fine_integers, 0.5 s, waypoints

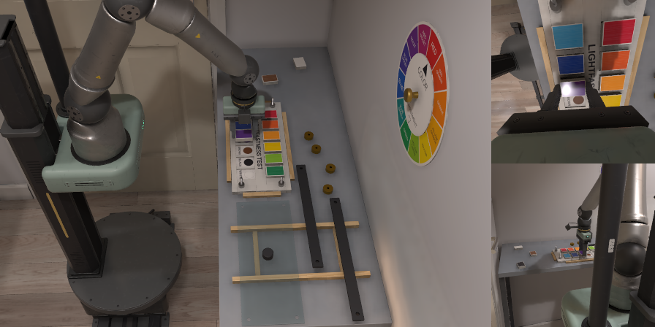R 441 16 36, 0 0 -100, 100 0 0, 47. Base. Camera 406 -1027 1103, 3 66 -75, 100 -4 0
44121,1566,3641,22172,22256,-66,4693,0,0,0

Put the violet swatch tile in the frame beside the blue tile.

44107,1624,2683,22177,22258,-71,3693,0,11,0
